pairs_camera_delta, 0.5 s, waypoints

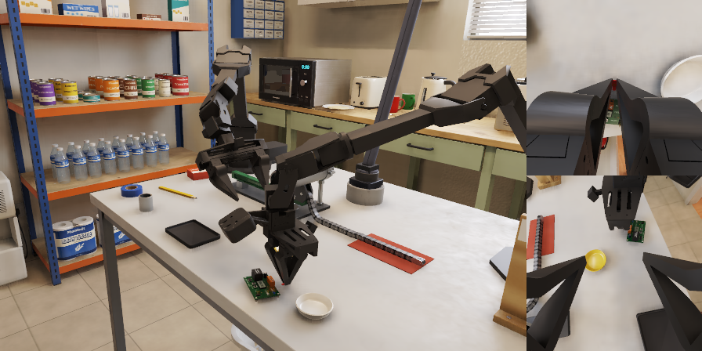R -26 32 803, 41 85 -34, -85 22 -49, 66. L 38 181 713, 0 95 30, 43 27 -86, 5. Camera 1256, 2 -95 -31

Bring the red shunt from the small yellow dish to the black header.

R: position x=+0 y=+0 z=+0 rotation rx=+0.0 ry=+0.0 rz=+0.1 | L: position x=+8 y=-4 z=+9 rotation rx=-0.3 ry=-48.0 rz=-15.4 grip=-4
